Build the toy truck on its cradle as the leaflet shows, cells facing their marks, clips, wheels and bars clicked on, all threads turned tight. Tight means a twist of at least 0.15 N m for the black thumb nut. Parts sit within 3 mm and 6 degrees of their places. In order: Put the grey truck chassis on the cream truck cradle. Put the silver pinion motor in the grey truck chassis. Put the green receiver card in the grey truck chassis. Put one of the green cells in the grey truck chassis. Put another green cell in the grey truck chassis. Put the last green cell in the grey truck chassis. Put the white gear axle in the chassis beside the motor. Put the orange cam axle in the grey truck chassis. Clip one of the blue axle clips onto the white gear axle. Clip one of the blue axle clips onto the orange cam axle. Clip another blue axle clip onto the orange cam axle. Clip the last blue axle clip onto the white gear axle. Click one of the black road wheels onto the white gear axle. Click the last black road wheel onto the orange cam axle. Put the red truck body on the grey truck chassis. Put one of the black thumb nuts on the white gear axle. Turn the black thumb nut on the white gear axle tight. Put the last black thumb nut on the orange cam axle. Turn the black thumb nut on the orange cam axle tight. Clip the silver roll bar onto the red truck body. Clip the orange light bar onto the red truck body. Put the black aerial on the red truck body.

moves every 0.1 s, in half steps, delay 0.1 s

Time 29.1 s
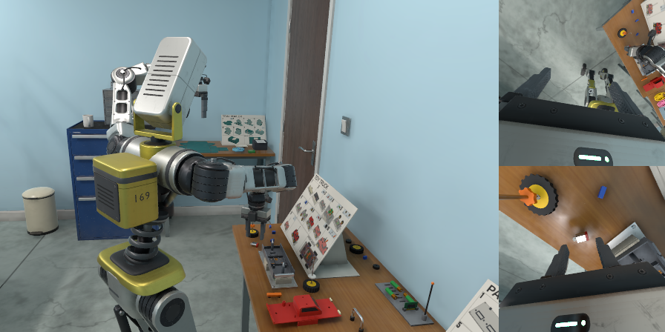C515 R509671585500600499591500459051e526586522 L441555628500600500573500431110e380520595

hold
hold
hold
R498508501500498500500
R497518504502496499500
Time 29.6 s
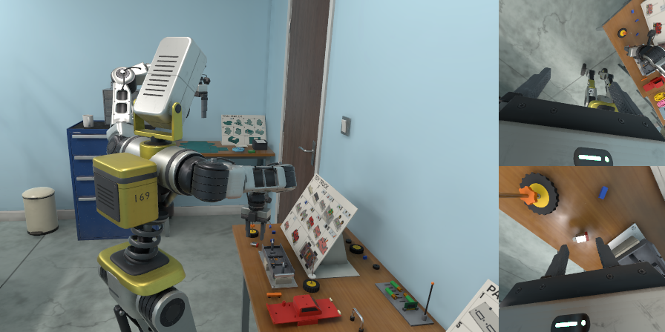C515 R509672585500600499592500461051e526587522 L441555628500600500573500431110e380520595

R497526504502496499500
R499528503
R500524500500498500500
R500518500
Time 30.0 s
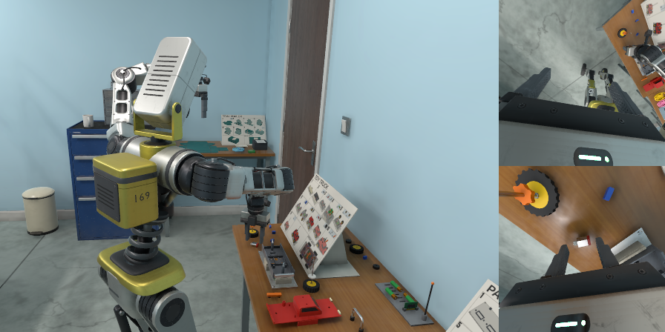C515 R508677586500600500593500463051e524590523 L441555628500600500573500431110e380520595

R500510500
hold
hold
R500500500500500500460
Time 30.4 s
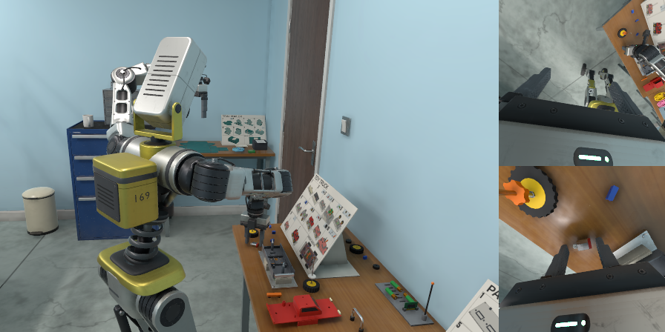C515 R508679586500600500593500464051e523591523 L441555628500600500573500431110e380520595

R500500500500500500460
R500500500500500500460
hold
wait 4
R500488500500502500500
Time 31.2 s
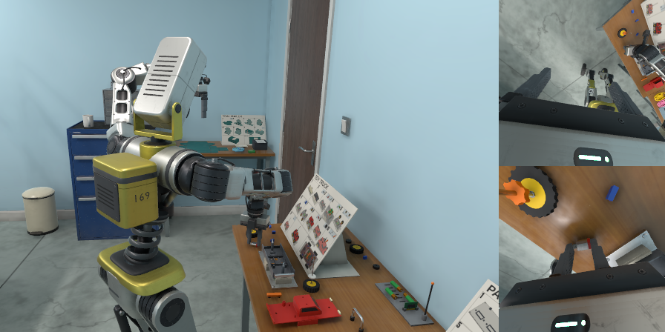C515 R508679586500600500593500464032e523591523 L441555628500600500573500431110e380520595

R500476500500508500500
R500466500500522500500e509472500
R502460499500540500500
R499452494500554500500
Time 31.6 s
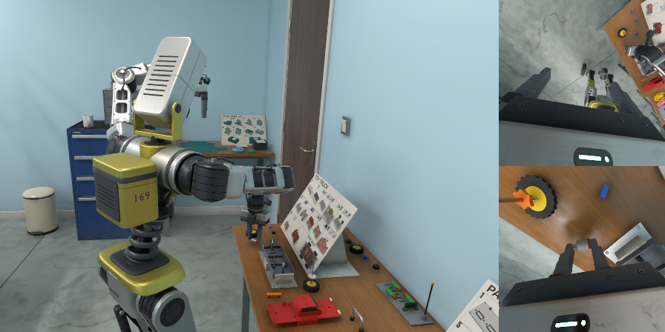C515 R508674586500600500588500452032e525588523 L441555628500600500573500431110e380520595

R495448487500564500500
R491456471500568500500
R486468453498570501500
R482480437498570501500
